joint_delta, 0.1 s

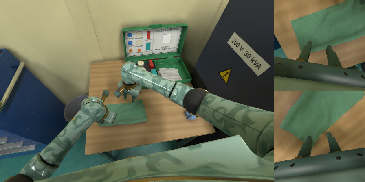R joints 45 7 -58 67 77 -106 -63, 458 -42 83, -6 7 -100, 59 81 2, 41. L joints 16 17 -46 105 48 -103 44, 379 74 79, 25 -14 -96, -59 -81 -4, 41. Torso joints 442. Base. Head -11 56. Camera 105 -14 687, 55 -11 -83, -20 -98 0

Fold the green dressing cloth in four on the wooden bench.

R509472484454489518413500 L476465494485423516573500 E500500
